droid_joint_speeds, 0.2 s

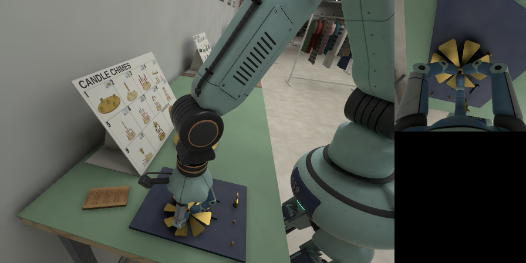R joints -16 30 111 -4 32 131, 428 127 19, 0 0 -100, -37 -93 0, 10, tips 0 -13 132, 12 7 132, -11 6 132. Torso joints 282. Base. Camera 440 390 423, -5 -84 -55, -100 1 8

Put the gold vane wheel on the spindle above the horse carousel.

[0.00, -0.18, 0.00, 0.02, 0.18, -0.03, 1.00, 0.000, 0.000, 0.000, 0.000, 0.000, 0.000, 0.000, 0.000, 0.000, 0.000, 0.000, 0.000, 0.00]
